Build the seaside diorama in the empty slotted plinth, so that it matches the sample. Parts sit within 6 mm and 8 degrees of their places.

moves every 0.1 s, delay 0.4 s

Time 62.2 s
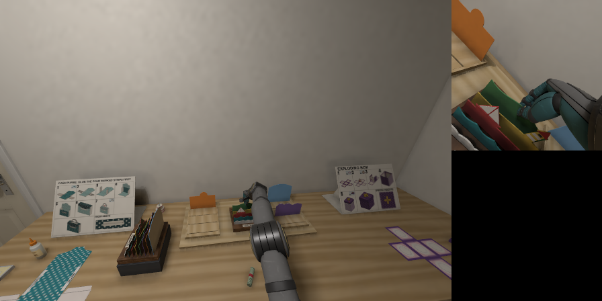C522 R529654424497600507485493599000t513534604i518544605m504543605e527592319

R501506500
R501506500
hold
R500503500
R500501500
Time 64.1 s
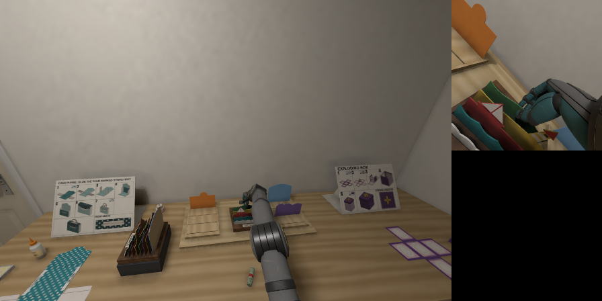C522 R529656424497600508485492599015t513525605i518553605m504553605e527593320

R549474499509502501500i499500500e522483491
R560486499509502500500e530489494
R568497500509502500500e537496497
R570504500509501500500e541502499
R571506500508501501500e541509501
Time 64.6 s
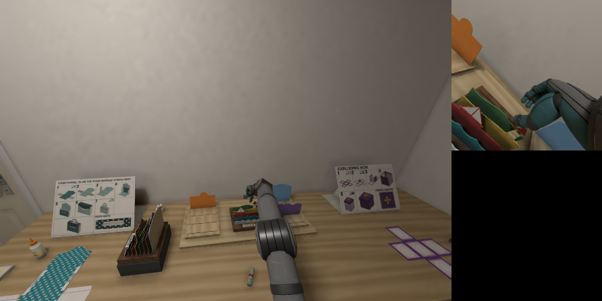C522 R537642424496598518487482598026t513520605i518559605m504558605e531585315

R571507500506501501500
R571508501504501501500
R570508501
R566510501
R558512501
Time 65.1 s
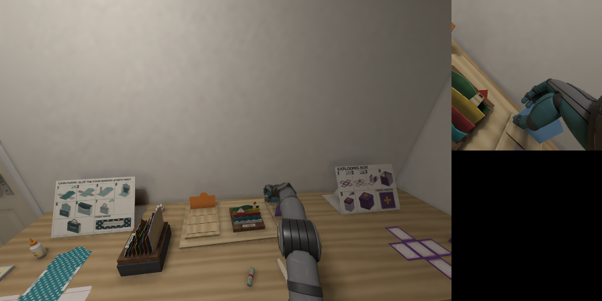C522 R564643424497596529489471595026t513520605i517558605m504558605e545586315

R542513500
R526513500
R512509500
hold
hold
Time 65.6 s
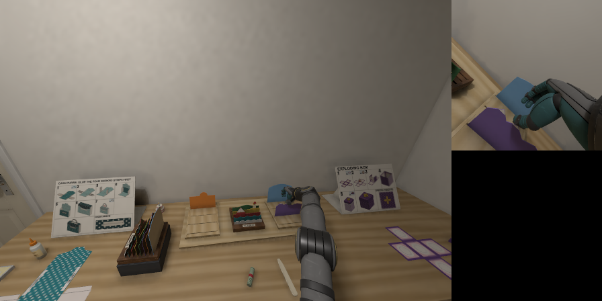C522 R589647424496595530490470595026t513520605i517558605m504558605e559599318

hold
R500500500
hold
hold
R500504500t500505500i500495500m500495500
R500508500
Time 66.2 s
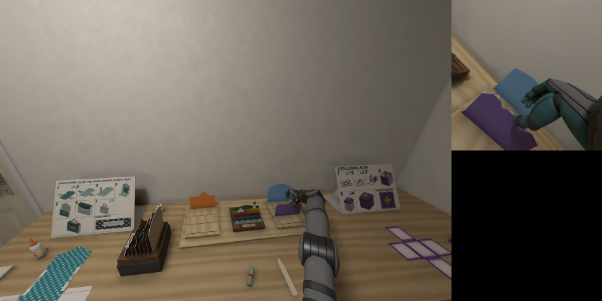C522 R592649424496595530490469595026t513520605i517558605m504558605e561603318

R501516500t500505500i500495500m500495500
R501521500t500505500i500495500m500495500
R501521500t499504500i500495500m500495500
R500517500t499504500i500494500m500495500
R500511500t500505500i500494500m500495500
Rt500505500i500494500m500495500
Rt500505500i500494500m500495500
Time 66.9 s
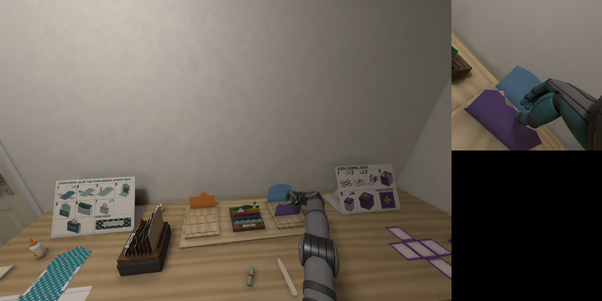C522 R592654424496595530490469595013t513526605i517552606m504552605e561605318

Rt500505500m500495500
Rt500502499m500499499
Rt501506498i500495498m500499499
Rt501511496i499492497m500498498
Rt501513495i499492496m500497498
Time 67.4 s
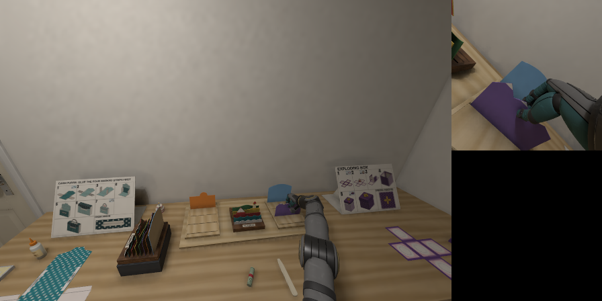C522 R592658424496595530490469595000t513532605i517544606m504544606e562606318

hold
Rt501513495i500492496m500496498
Ri500491497
R500499500
Rt502511496i499493497
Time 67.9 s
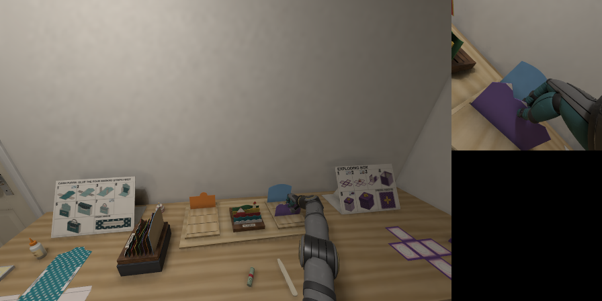C522 R592658424496595530490469595000t513533604i517543605m504544605e562606318

hold
hold
Rt502512496
hold
hold
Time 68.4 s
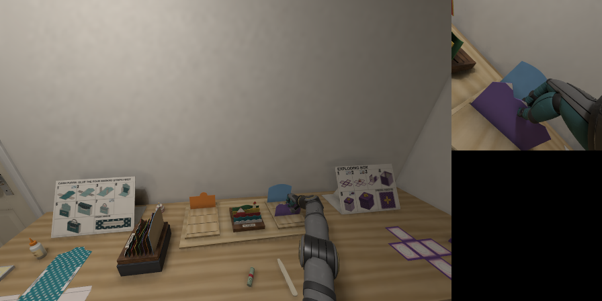C522 R592658424496595530490469595000t513533604i518543605m503544605e562606318

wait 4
R500496500
R500491500
R500483500
R500478500
R500478500
R500482500
hold
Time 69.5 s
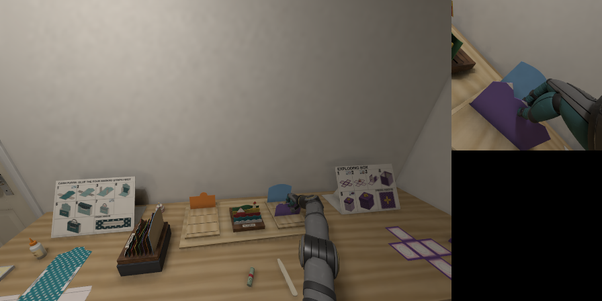C522 R592657424496595530490469595000t513534604i518543605m503544605e561605318

R500494500
hold
hold
hold
R494499503500500499500
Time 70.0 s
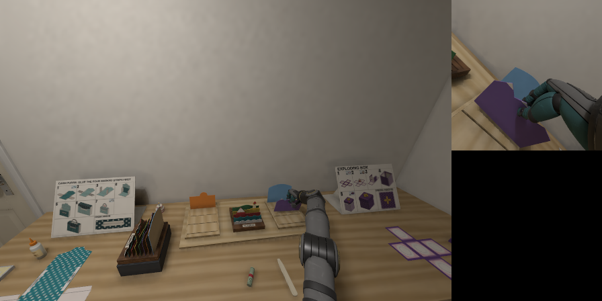C522 R592650424496595530490469595000t513534604i518543605m503544605e561603318

R487498507499500499500
R472496513497499499500
R458495517495499499500
R444493518494498499500
R434492515493499498500
R429491510493498498500
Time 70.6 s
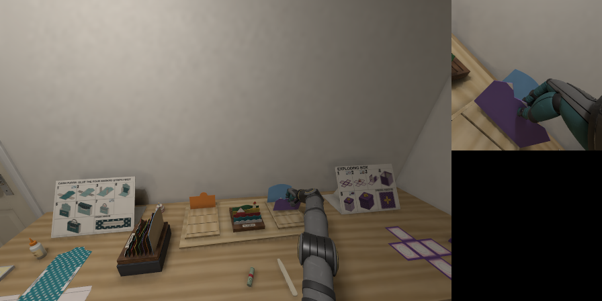C522 R589649426497596529489470595000t513534604i518543605m503544605e559604319

R426491504493498498500
R426491498494498498500
R426491494494499498500
R426493491e453474492
R428496490e455478490
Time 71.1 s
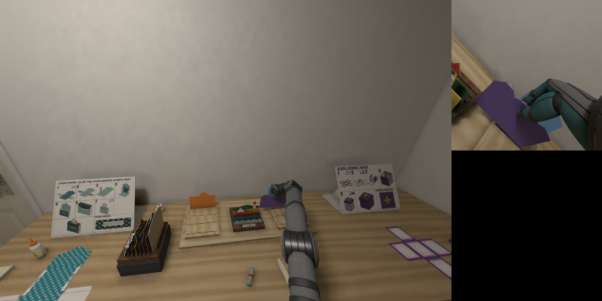C522 R564646431498598521487479597000t513534604i518543605m503544605e547602322

R437504490e461483491
R450512492499500500500e470491493
R468518494e481498497
R483519497
R493514499
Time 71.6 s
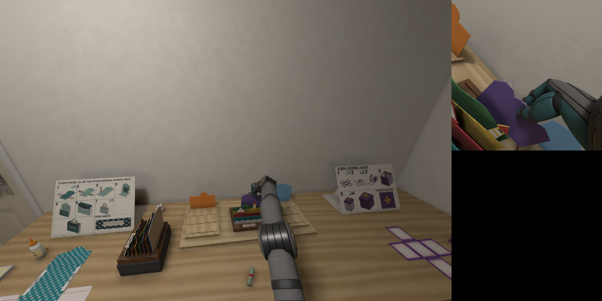C522 R534645428500599516486484598000t513534604i518543605m503544605e530592319

hold
hold
hold
hold
hold
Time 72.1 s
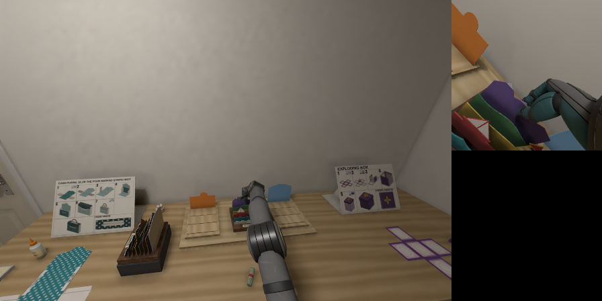C522 R527651427500599515485485598000t513534604i518543605m503544605e525592319

hold
R501500499
hold
R501501499
R501502499
R501504500
R501505500
R501506500
R501506500
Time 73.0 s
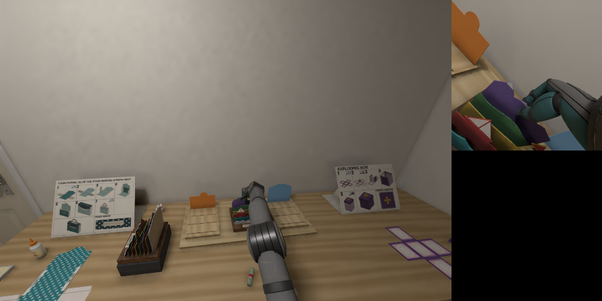C522 R527651427500599515485485598000t513534604i518543605m503544605e525592319

R501506500
R500506500
R500505500
hold
hold
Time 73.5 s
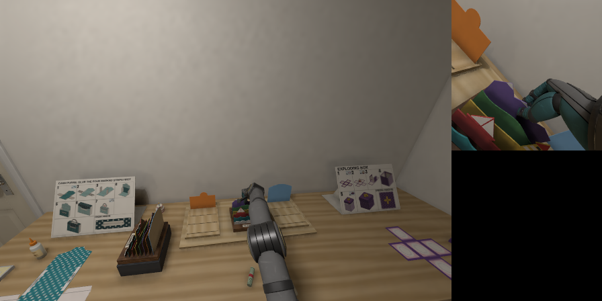C522 R528654427500599515485485598000t513534604i518543605m503544605e525593319

hold
Rt501509497i499495498m500497499
Rt500503499i500498499m500499499
R501501500t500499500i500501500m500501500
R501500500t500499500i500501500m500501500
R501499501t500498500i500502500m500502500
R500496501t500498500i500502500m500503500
R500491501501500500500t500494500i500507500m500506500
R500483500502500501500t500489500i500511500m500511500
R500468500503500501500t500488500i500513500m500512500
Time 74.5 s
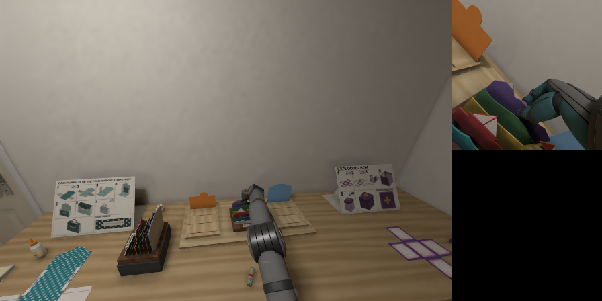C522 R527655427500599515485485598000t513532605i518545606m503545605e525593320

R500453499504500501500m500509500
R498440498506501501500
R496431497508501501500m500502500
R491427496509501502500
R487427496509501502500
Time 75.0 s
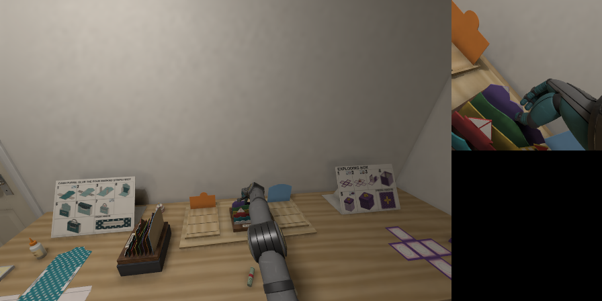C522 R527649428499599517486483598023t513521605i518557605m503557605e525590318

R478434495510501502500
R470444495510501502500
R459459496510501502500
R453472501509501502500
R455481513509501502500
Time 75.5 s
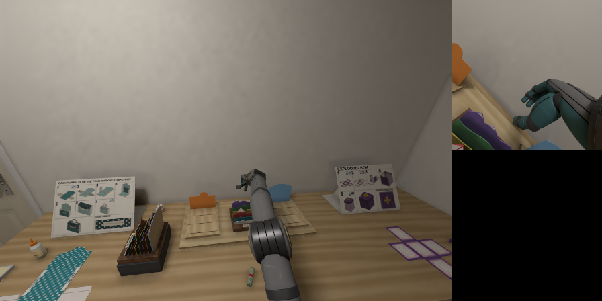C522 R524622427498596527487472595029t513518605i518560605m503560605e523580311

R462487525508501502500
R474495533507501502500
R484506535506500501500
R492526532
R496544527
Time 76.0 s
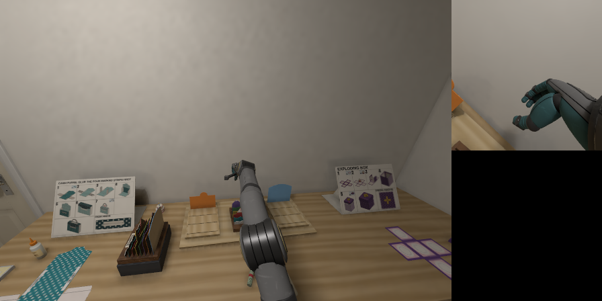C522 R508608428496592540489460591029t513518605i518560605m503560605e517580309

R498560520
R499568514
R500569508
R501565505
R501552502
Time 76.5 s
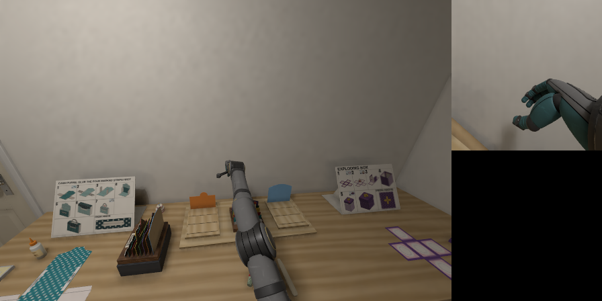C522 R503615441496589545490455589029t513518605i518560605m503560605e518598320

R501537501
R501520500
hold
hold
hold
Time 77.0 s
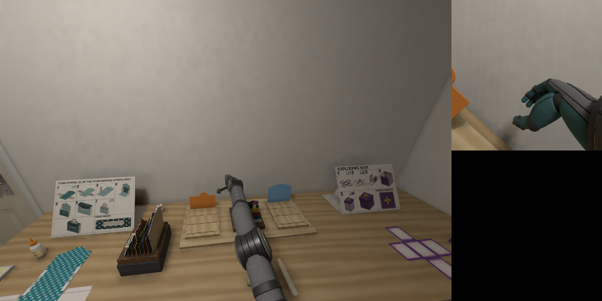C522 R502640444495589545490455588029t513518605i518560605m503560605e517604322

R500500500
hold
hold
hold
B500504500
B500515500
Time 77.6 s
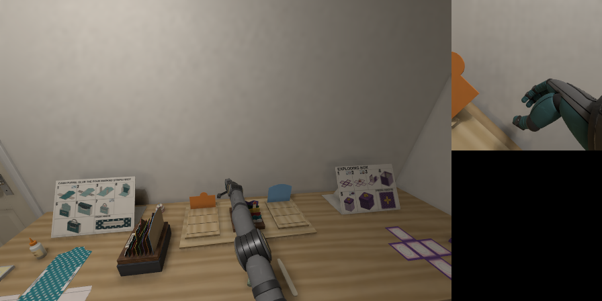C522 R502644444495589545490455589029t513518605i518560605m503560605e517605322

B500531500
B500546500
B500556500
B500560500
B500558500
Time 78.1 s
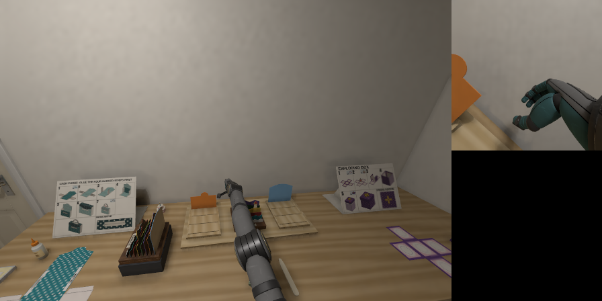C523 R501645441495589545489455588029t513518605i518560605m503560605e516606319

B500549499
B500536499
B500519500
hold
hold
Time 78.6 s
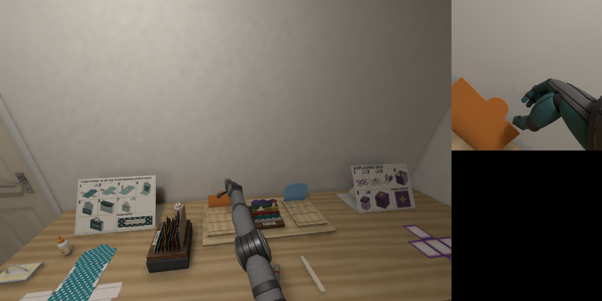C522 R497641444495589545489455588029t513518605i518560605m503560605e514602323

hold
hold
hold
hold
hold
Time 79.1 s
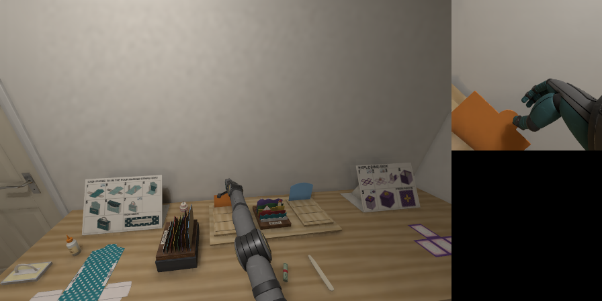C523 R508643445495589545489455588029t513518605i518560605m503560605e523605324

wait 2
R501502501t500506500i500495500m500495500
R501506502
R501513502i500494500
R501518500t500504500i500494500m500495500
R501518498t500504500i500494500m500495500
R501515498t500504500i500494500m500495500
R501509498t500504500i500494500m500495500
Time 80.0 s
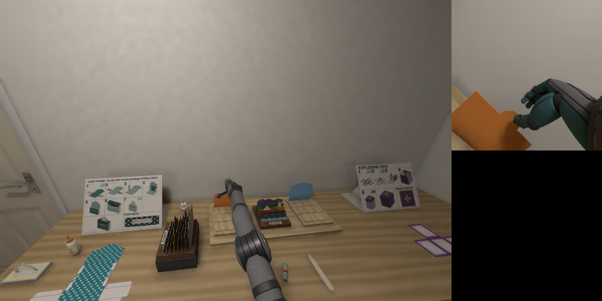C523 R508644446495589545489455588021t513523605i518556605m503556605e524606324

Rt500505500i500494500m500495500
Rt500505500i500494500m500495500
Rt500505500i500495499m500495500
Rt500505500i500496499m500495500
Rt500504498i500495498m500500499
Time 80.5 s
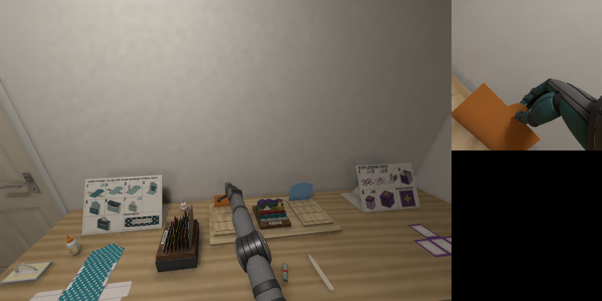C523 R508650445495589545489455588008t513528605i518548606m503549605e524607325

Rt501509496i499493497m500500498
Rt501513495i499491497m500498498
Ri499492497
hold
Ri499491496
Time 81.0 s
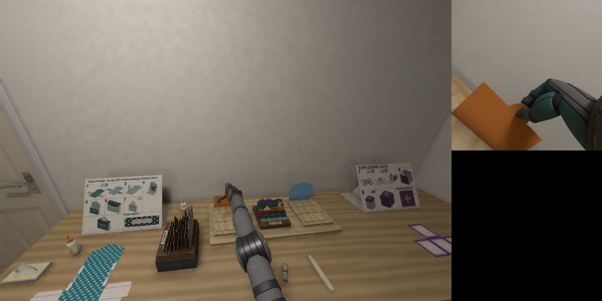C523 R508651445495589545489455588000t513532604i518543605m503545604e524607325

hold
Rt502512496i499495498
hold
Ri499494498
Rt501511496
Rt501510496
Ri500494498
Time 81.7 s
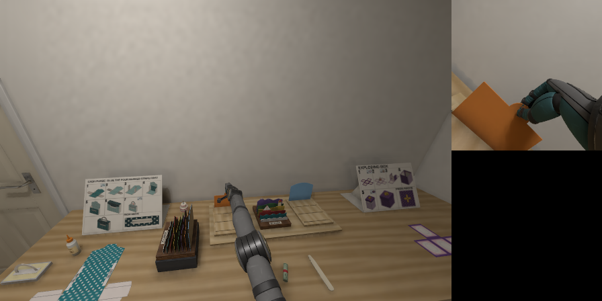C523 R508651445495589545489455589000t513533604i518544606m503544605e524607325

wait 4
R501495500
R501491500
R501483500
R500478500
R500477500
R500482500
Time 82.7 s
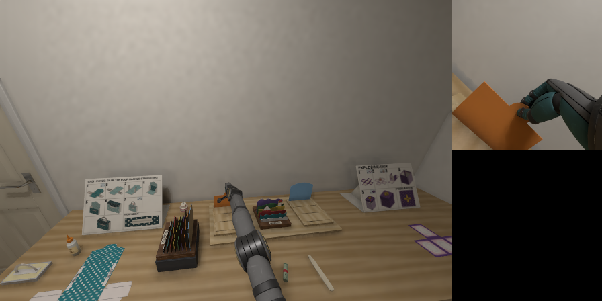C523 R508650445495589545489455589000t513533604i518544606m503544605e524606324

R501488500
hold
hold
hold
hold
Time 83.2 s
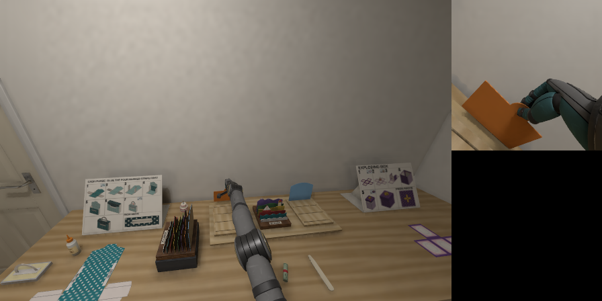C523 R508642445495589545489455588000t513534604i518544606m503544605e524604324

R504499499497500500500
R508498497493500499500
R516497493488501498500
R524496488483501497500
R533495483481501497500
R540495479481501497500
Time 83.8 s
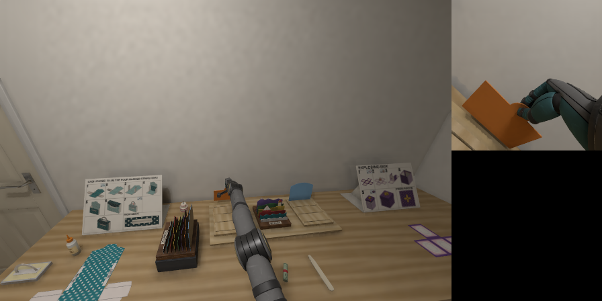C523 R508642445495590543489457590000t513534604i518544606m503544605e524604324

R540495478486501498500
R536495479491500498500
R527496484495500499500
R519497488
hold
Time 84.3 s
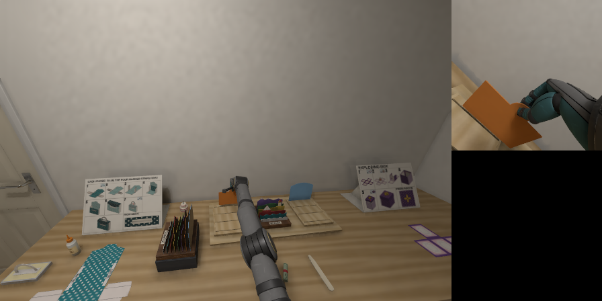C523 R521641438499598522489478597000t513534604i518544606m503544605e529602325

R506499497
R502500499
hold
hold
B500499500
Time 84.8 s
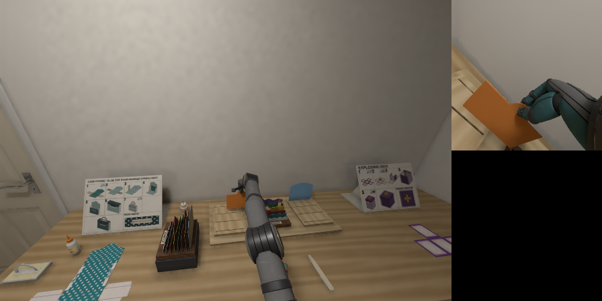C523 R528640434500598518489482598000t513534604i518544606m503544605e530595322

B500492500
B500479500
R503499500 B500463500
B500450500
B500441500
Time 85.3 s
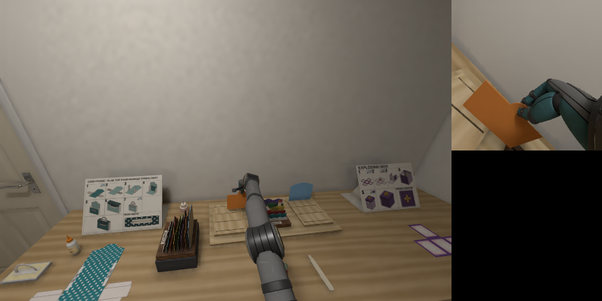C523 R529640434500598518489483598000t513534604i518544606m503544605e531595322

B500437500
B500439500
B500446500
B500457500
B500470500
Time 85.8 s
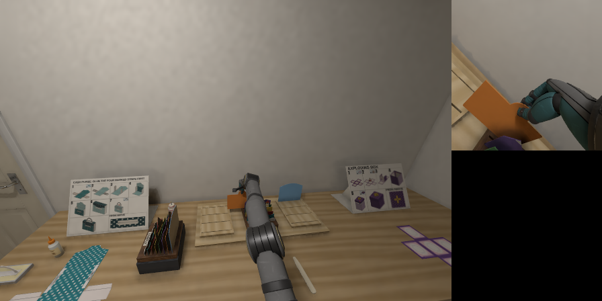C523 R534640431500598517488483598000t513534604i518544606m503544605e534595319

hold
hold
hold
hold
hold
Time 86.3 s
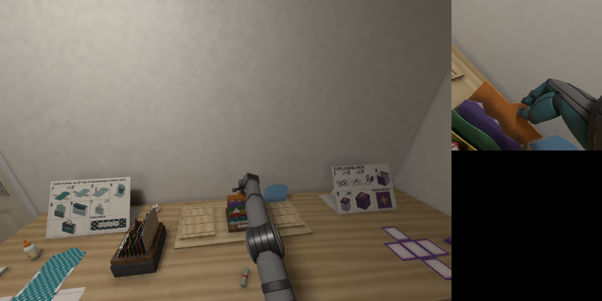C522 R524640431500598517489483598000t513534604i518544606m503544605e526594319

hold
hold
R501502498
R502504496
R502508496
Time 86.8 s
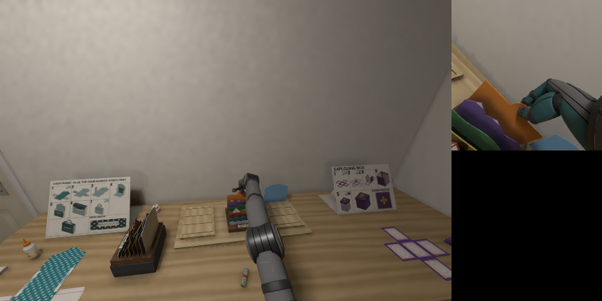C522 R523640431500598518489483598000t513534604i518544606m503544605e526594319

R502510497
R501509499
hold
hold
hold
hold
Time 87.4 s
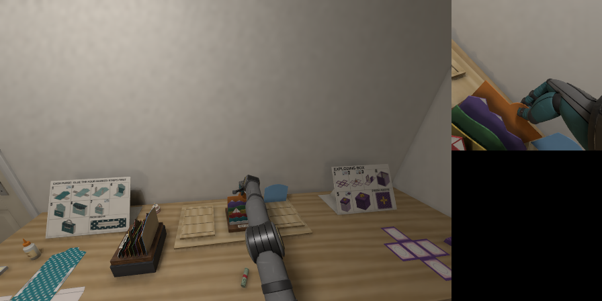C522 R524643430500598517489483598000t513534604i518544606m503544605e525593318

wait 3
R500500501
R500501502
hold
hold
R501502500
R500503500
R500505500
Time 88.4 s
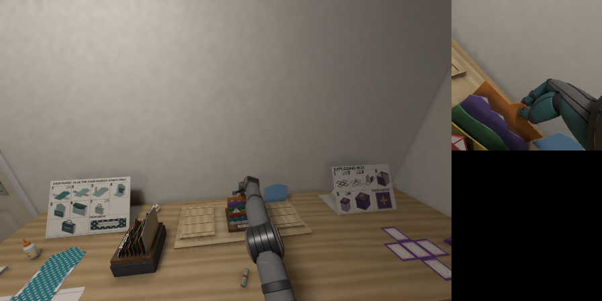C522 R524643430500598517489483598000t513534604i518544606m503544605e525594319

R500506500
R501506499
R501506499
R501505499
R501504500
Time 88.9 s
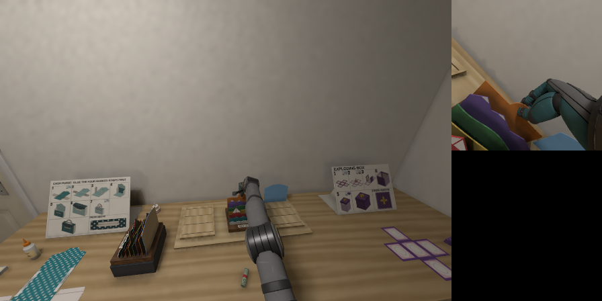C522 R523645430500598518489483598000t513534604i518544606m503544605e525595319

hold
hold
hold
R500500500t501507497i499496498m500498499
Rt500502500i500499500m500499500
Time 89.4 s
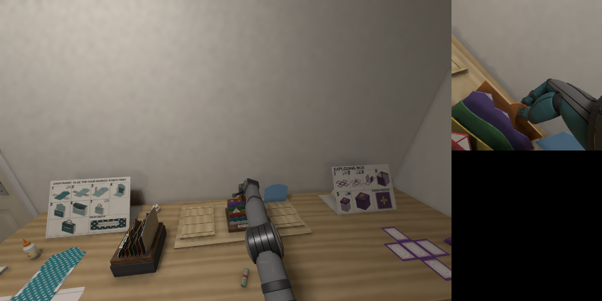C522 R524647430500598517489483598000t513534604i518544606m503544605e525595319

R500501500t500499500i500501500m500501500
R500500500t500499500i500501500m500502500
R500499501t500498500i500502500m500502500
R501496501t500498500i501506501m500503500
R501492501501500500500t500495500i500510500m500506500
R501485500503500501500t500488499i500516499m500511500
R501471500505500501500t500487500i500515498m500513500
